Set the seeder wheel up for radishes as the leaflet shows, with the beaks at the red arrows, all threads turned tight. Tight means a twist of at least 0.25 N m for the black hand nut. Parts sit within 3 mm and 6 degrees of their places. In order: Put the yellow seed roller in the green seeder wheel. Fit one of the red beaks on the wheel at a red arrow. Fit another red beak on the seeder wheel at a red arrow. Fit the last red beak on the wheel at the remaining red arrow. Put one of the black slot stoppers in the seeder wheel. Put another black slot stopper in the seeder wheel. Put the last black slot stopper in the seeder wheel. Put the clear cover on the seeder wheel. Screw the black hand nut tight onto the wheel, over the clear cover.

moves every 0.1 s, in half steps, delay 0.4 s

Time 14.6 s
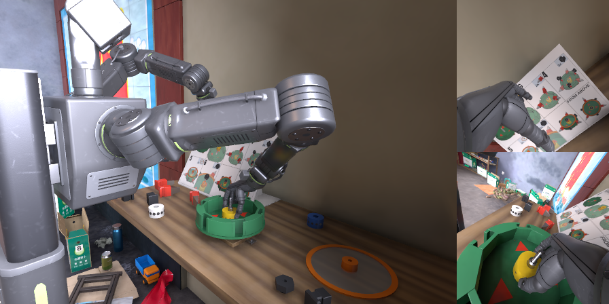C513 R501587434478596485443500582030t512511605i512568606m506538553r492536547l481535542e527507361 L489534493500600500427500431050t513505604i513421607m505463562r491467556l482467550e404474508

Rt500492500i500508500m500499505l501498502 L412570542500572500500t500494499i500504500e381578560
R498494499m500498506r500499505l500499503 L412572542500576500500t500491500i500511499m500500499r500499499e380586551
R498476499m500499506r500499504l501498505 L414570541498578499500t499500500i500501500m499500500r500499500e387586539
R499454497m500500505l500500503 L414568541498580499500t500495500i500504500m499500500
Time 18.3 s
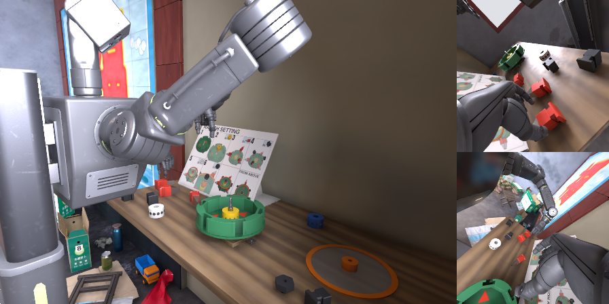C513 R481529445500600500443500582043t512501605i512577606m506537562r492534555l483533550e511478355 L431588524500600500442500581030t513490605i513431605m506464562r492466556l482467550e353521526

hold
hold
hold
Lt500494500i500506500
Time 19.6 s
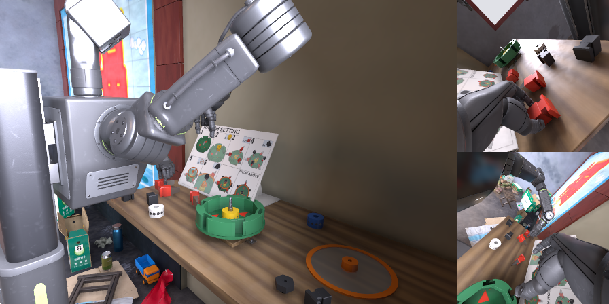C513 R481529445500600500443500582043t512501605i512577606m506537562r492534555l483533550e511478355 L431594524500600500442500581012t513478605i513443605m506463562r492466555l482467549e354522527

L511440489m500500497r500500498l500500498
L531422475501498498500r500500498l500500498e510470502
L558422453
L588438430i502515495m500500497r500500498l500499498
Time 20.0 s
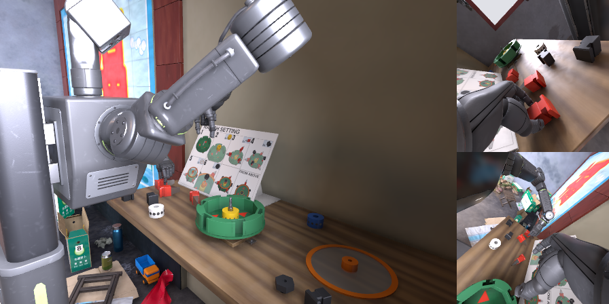C513 R481529445500600500443500582043t512501605i512577606m506537562r492534555l483533550e511478355 L431593524500600500442500581011t513477604i513444605m506463558r492466552l482467547e354522527

L609458413501496498500
L624470403e614470519
L626478398501494498500m500499499r500499498l500499499e625466513
L628480398e637466504
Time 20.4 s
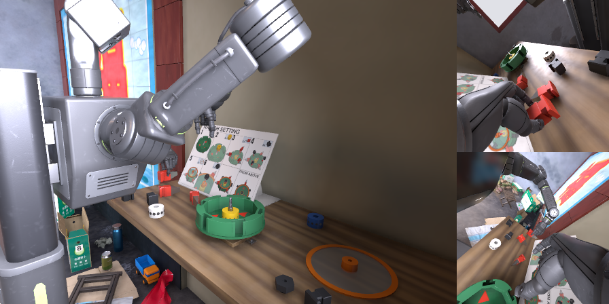C513 R481529445500600500443500582043t512501605i512577606m506537562r492534555l483533550e511478355 L439581518500600500441500581011t512477604i513444605m506463556r492466550l482466545e358517528

L626484398501494498500e639470494
L628484398501494496500e643472483
L627484396500494496500e643476472
L628482396500494496500r500499499e643476460
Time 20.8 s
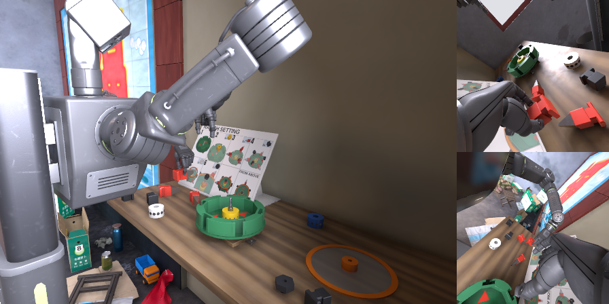C513 R481529445500600499443500582043t512501605i512577606m506537562r492534555l483533550e511478355 L459577503500600501439499579011t512478604i512444605m506463553r492465548l482465543e377512530

L628482396e641480448
L628482398501494496500e636482438
L628484398e632490428
L628484398501494496500e626498419
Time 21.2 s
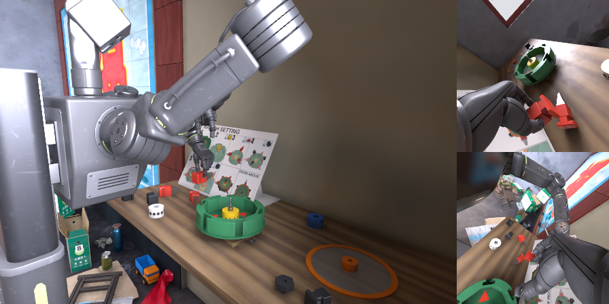C513 R481529445500600500443500582043t512501605i512577606m506537562r492534555l483533550e511478355 L480575487501600501437499577012t512478604i512444605m506462553r492465547l482465543e400507526

L623486401e618508414
L617488405500496496500e608516410
L602496416e591526417
L580504434e569540434
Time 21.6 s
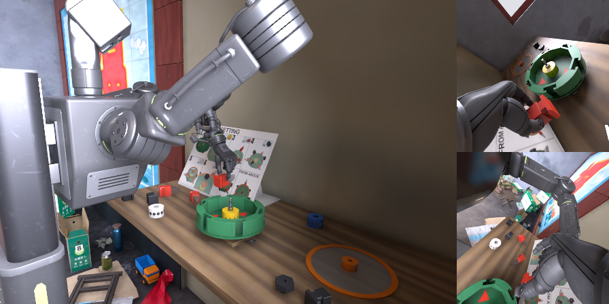C513 R481529445500600500443500582043t512501605i512577606m506537562r492534555l483533550e511478355 L501572471501600502435499576012t512478604i512444605m506462553r492464547l482465543e422505515

L553510456e546544457
L530512477e525538478
L512510492501498498500e509526493
hold
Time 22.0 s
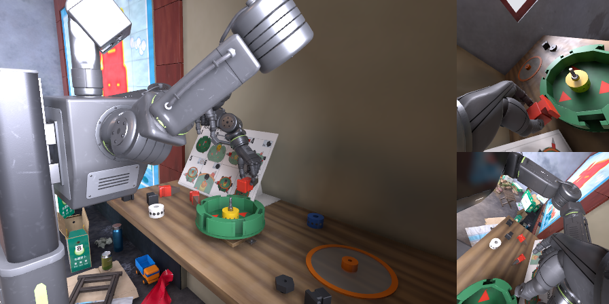C513 R481529444500600500443500582043t512501605i512577606m506537562r492534555l483533550e511478355 L518571457502600502434499575012t512478604i512444605m506462553r492464547l482465543e438508502

hold
hold
hold
hold
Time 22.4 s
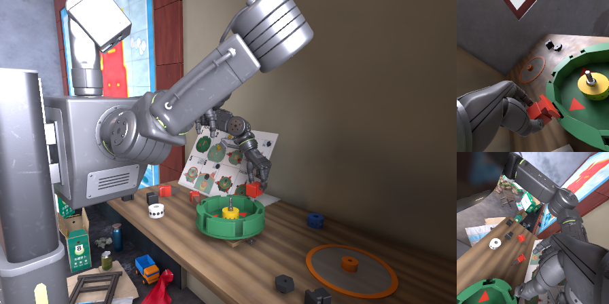C513 R481529445500600500443500582043t512501605i512577606m506537562r492534555l483533550e511478355 L522573454502600502433500574012t512478604i512444605m506462553r492464547l482465543e441513499

hold
hold
L496498500
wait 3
L497500501497500501500
L497504503497498503500
L497508501e501524503
L496510500e500528504
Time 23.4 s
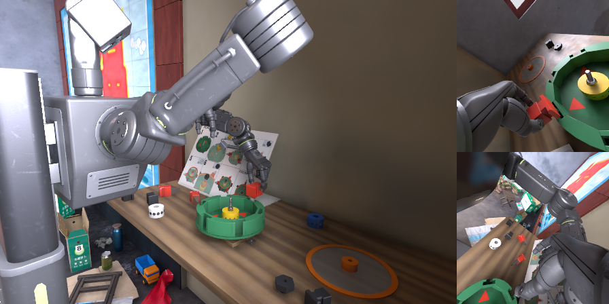C513 R481529444500600500443500582043t512501605i512577606m506537562r492534555l483533550e511478355 L522573454503600503433500574012t512478604i512444605m506462553r492464547l482465543e441513500

L496512500e500530504
L496516500e501528503
L498522499e499530502
L498530499e502538501
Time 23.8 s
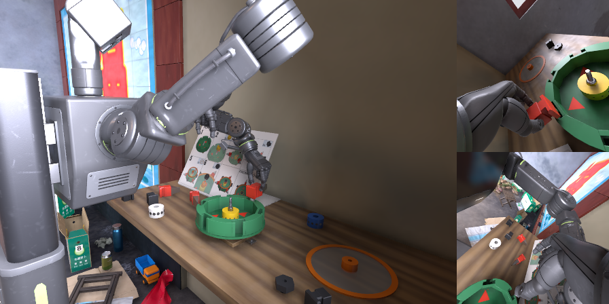C513 R481529444500600500443500582043t512501605i512577606m506537562r492534555l483533550e511478355 L522574454501600501433500574012t512478604i512444605m506462553r492464547l482465543e441515500

L497536501497500501500e505546498
L497538501497500503500e498552499
L497534501497500503500e501552496
L497528501497500503500
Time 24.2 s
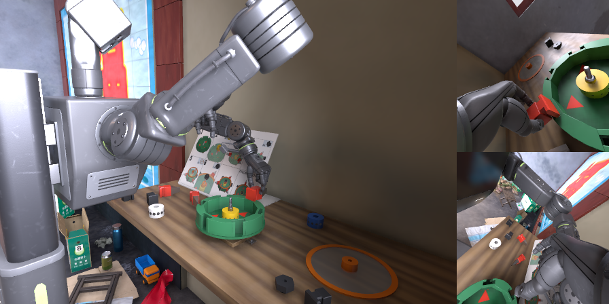C513 R481529444500600500443500582043t512501605i512577606m506537562r492534555l483533550e511478355 L522578454501600501433500574011t512478604i512444605m506462553r492464547l482465543e441520501

L497520501
L497512501e499524497
hold
hold
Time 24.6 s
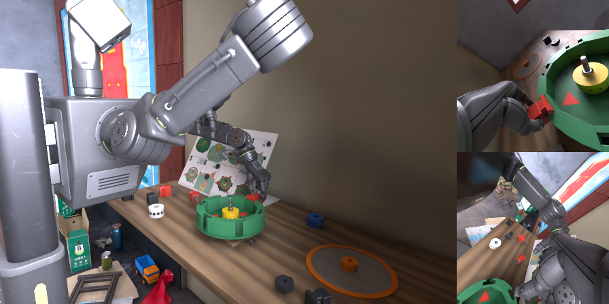C513 R481529444500600500443500582043t512501605i512577606m506537562r492534555l483533550e511478355 L522584454499600499433500574012t512478604i512444605m506462553r492464547l482465543e441528500

hold
hold
L496500499t501488497i502511497
Lt500496499i500504499
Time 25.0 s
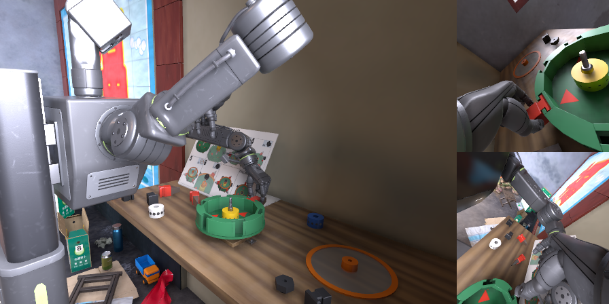C513 R481529444500600500443500582043t512501605i512577606m506537562r492534555l483533550e511478355 L522586454499600499433500574011t513478604i512444605m506462553r492464547l482465543e441530500

Lt500501500i500499500
Lt500501500i500499500
Lt500502500i500499500
Lt500502500i500498500
Lt500506500i500494500m500500501r500501501l500500501
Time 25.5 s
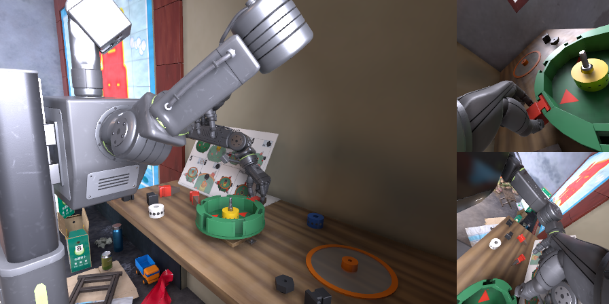C513 R481529444500600500443500582043t512501605i512577606m506537562r492534555l483533550e511478355 L522586454499600499432500574014t512479604i512442605m506462553r492464547l482465543e441531500

Lt500511500i500489500m500501505r500502503l500500502
L497498501t500511500i500490500m500501506r500501505l500501503
Lm500501506l500501503
Lm499500504r500500502
Lm499500503r500500503
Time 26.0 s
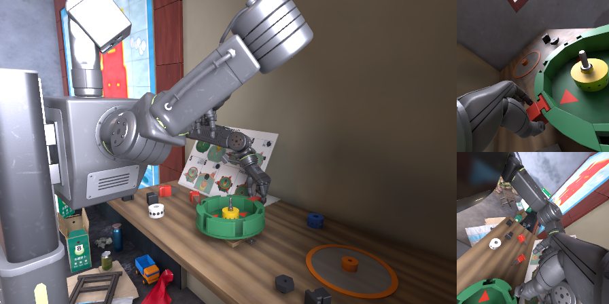C513 R481529444500600500443500582043t512501605i512577606m506537562r492534555l483533550e511478355 L522586454499600499433500574023t512485605i512436605m506463555r492466548l482465544e441531500

L498494499l501501503
L497474501m500500501r500500503e500502500
L494450504e495496507
L478428519500498500500l500500501e479476528
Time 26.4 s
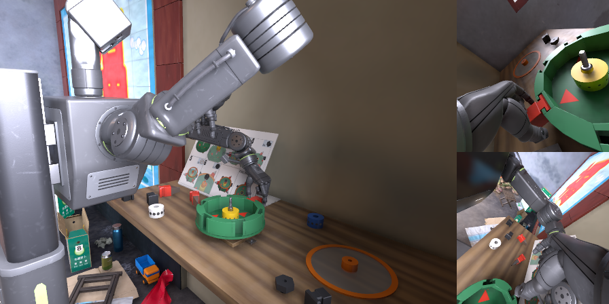C513 R481529444500600500443500582043t512501605i512577606m506537562r492534555l483533550e511478355 L522586454499600499433500574033t512492604i512430605m505464561r492466552l481466547e441531500

L456416539500496500500
L429416565500492500500
L408424585501490498500
L395432599501488498500e389462591
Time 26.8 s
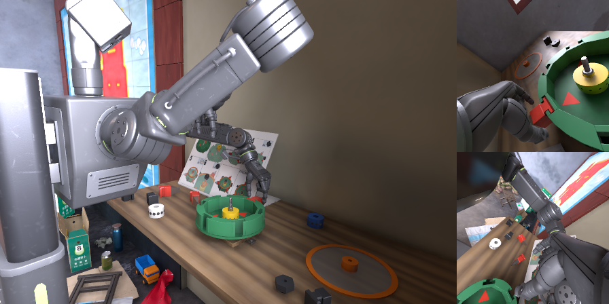C513 R481529444500600500443500582043t512501605i512577606m506537562r492534555l483533550e511478355 L522580455499600499432500574033t512493604i512430605m505464562r492466555l482467550e439529502

L389438604500486500500e379462583
Re501500503 L386440605500486500500e375466573
L386442605499486502500e372472561
L385442607499486502500
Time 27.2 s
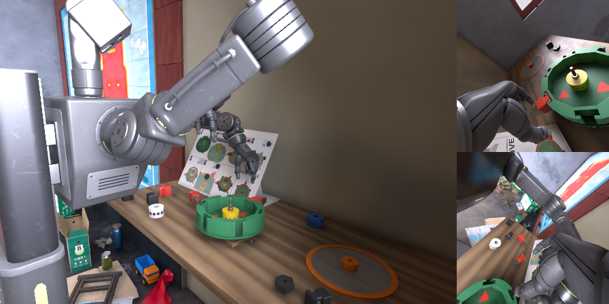C513 R481529445500600500443500582043t512501605i512577606m506537562r492534555l483533550e511478355 L509567467500600499429501570033t512493604i512430605m505464562r492466555l482467550e426522515

L385444607501486503500
L389446602502486501500
L399448594502488501500
L416458577e407488510
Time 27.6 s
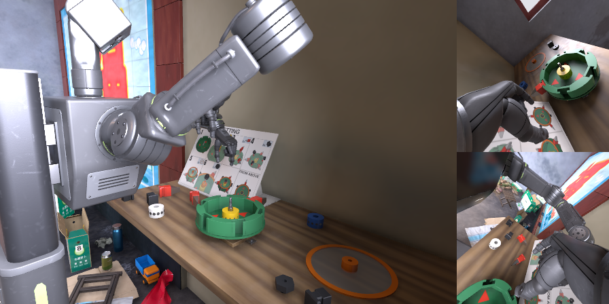C513 R481529444500600500443500582043t512501605i512577606m506537562r492534555l483533550e511478355 L492558484501600499423501564033t512493604i512430605m505464562r492466555l482467550e405517526

L435468559499494502500
L458478538
L475486521
hold
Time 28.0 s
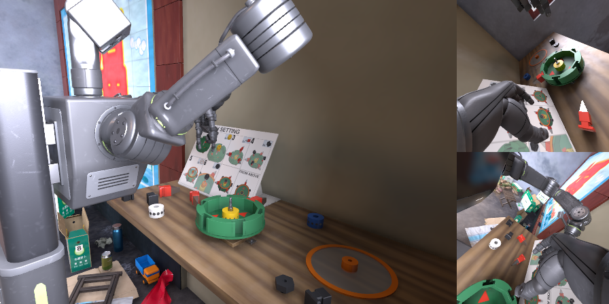C513 R481529445500600500443500582043t512501605i512577606m506537562r492534555l483533550e511478355 L475550500501600500419501558033t512493604i512430605m505464562r492466555l482467550e386516530

hold
hold
hold
L498500499
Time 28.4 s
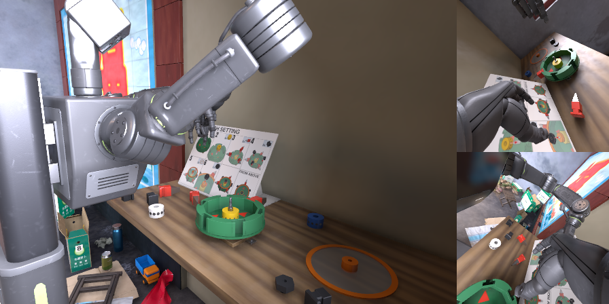C513 R481529445500600500443500582043t512501605i512577606m506537562r492534555l483533550e511478355 L470547505500600500418501557033t512493604i512430605m505464562r492466555l482467550e380515531

hold
hold
L499500497
hold
L499500497
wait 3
R508498496502502501500
R524494494504506500500
R545492489509512499500e497518467
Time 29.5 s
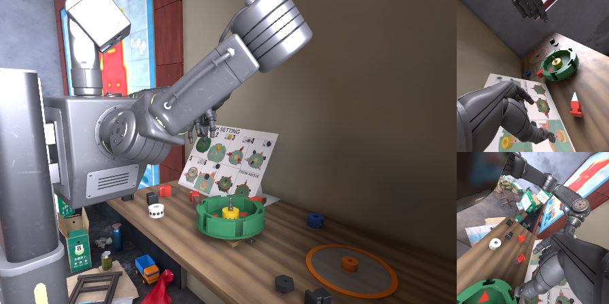C513 R481529445500600500443500582043t512501605i512577606m506537562r492534555l483533550e511478355 L470547505500600500418500557033t512493604i512430605m505464562r492466555l482467550e380515531

R565490481513516500500e495526451
R583490471515520501500e493540438
R597492464518524503500e493556427
R606498456521526506500e495574423
R610508451522524508500e497592422
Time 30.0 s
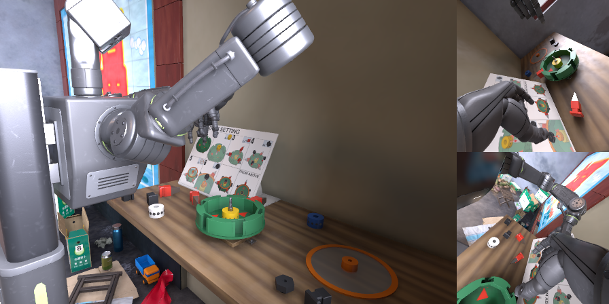C513 R486528444500600503446498584043t512501605i512577606m506537562r492534555l483533550e511481350 L470547505500600500418500557033t512493604i512430605m505464562r492466555l482467550e380515531

R606524450524522511500e501610430
R595544457524516515500e508628445
R579564472525510518500e513640464
R555582495525500520500e524648492
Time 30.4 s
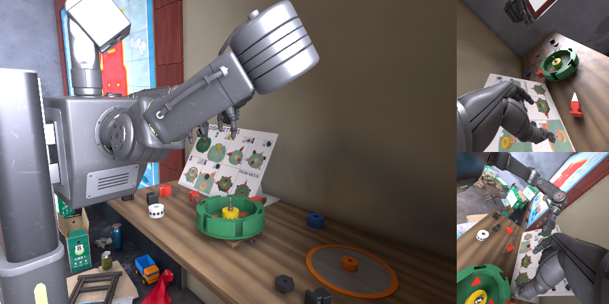C513 R501527439498599513458487590043t512501605i512577606m506537562r492534555l483533550e510492337 L470547505500600500418500557033t512493604i512430605m505464562r492466555l482467550e380515531

R528598523522488521500e533652521
R496608552518478522500e540646553
R462608580515466518500e546642588
R429604604508454512500e552622618
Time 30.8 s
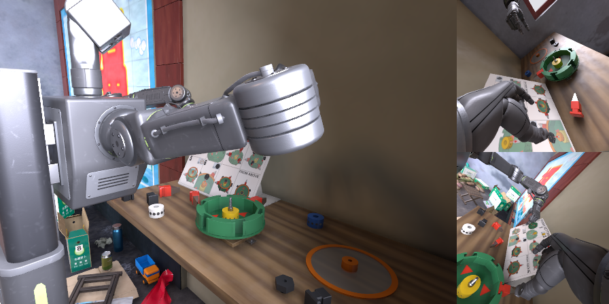C513 R517534433491596528468470590043t512501605i512577606m506537562r492534555l483533550e512514330 L470547505500600500418500557033t512493604i512430605m505464562r492466555l482467550e380515531

R403596617505444504500e552598641
R380588622501438496500e550566657
R366580614499434487500e544536668
R362574600494432476500e536508672
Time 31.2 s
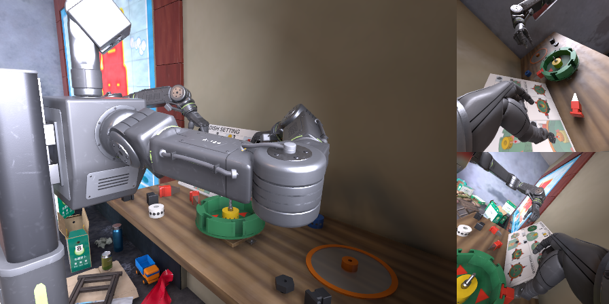C513 R516551441475590536461457581043t512501605i512577606m506537562r492534555l483533550e519538341 L470547505500600500418500557033t512493604i512430605m505464562r492466555l482467550e380515531

R368570579492432469500e526488665
R382568558490434464500e517468656
R402566540489440462500e507456641
R424560527489446460500e501448624
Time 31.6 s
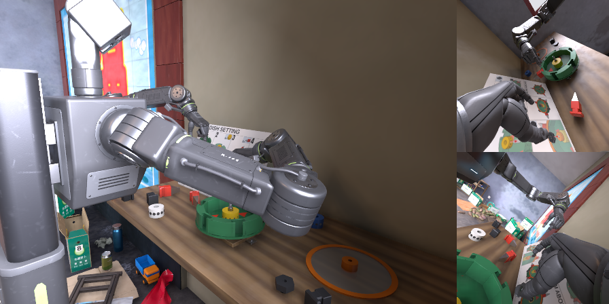C513 R498566460466590526435457563043t512501605i512577606m506537562r492534555l483533550e526546367 L470547505500600500418500557033t512493604i512430605m505464562r492466555l482467550e380515531

R446554514489454462500e494446607
R466546506490462464500e491452586
R480536503492470469500e490458567
R489526500494478476500e491470548
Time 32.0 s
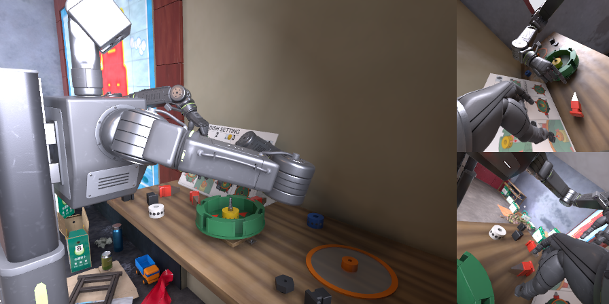C513 R479578470477597510410475536043t512501605i512577606m506537562r492534555l483533550e528541390 L470547505500600500418500557033t512493604i512430605m505464562r492466555l482467550e380515531

R494516498497486484500e493480531
Re496490516
hold
hold
